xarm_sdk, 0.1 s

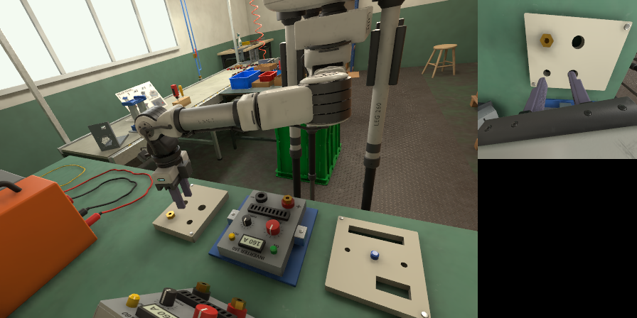R 721 -269 88, 0 0 -100, -94 -33 0, 38. Camera 1027 161 468, -70 -51 -50, -49 85 -17
arm.set_servo_cartesian([721.0, -268.8, 88.5, -180.0, 0.2, -70.5])
arm.set_gripper_position(295)

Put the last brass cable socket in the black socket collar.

arm.set_servo_cartesian([739.5, -308.1, 85.0, -180.0, -0.1, -59.2])
